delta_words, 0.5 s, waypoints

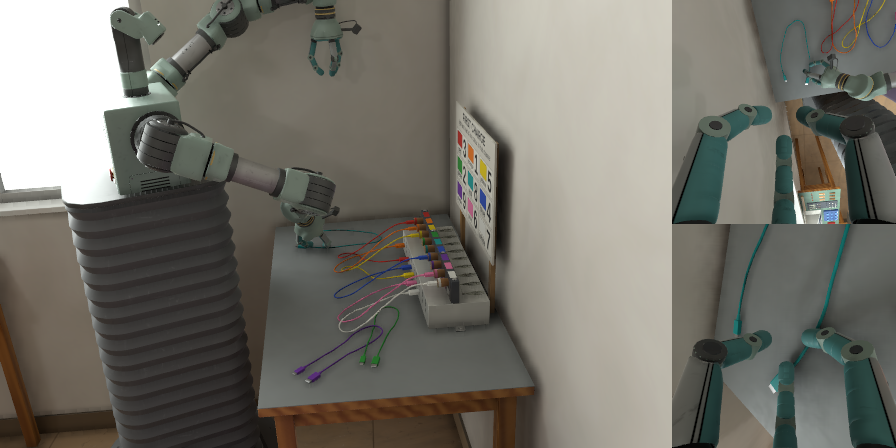R -115 873 1940, 17 74 65, -19 68 -71, 36, tips 0 -23 146, 23 16 148, -22 16 148. L -46 376 2045, 0 100 0, 37 0 -93, 30, tips 0 23 147, 20 -11 147, -20 -11 147. Camera 902, -3 39 92, 100 7 0

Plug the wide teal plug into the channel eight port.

R left 9 up 18 near 12 tipaway 8 ccw 31 close 5t500500500i498496498m501496499 L up 1 near 2 open 1t500500500i501500500m500500500
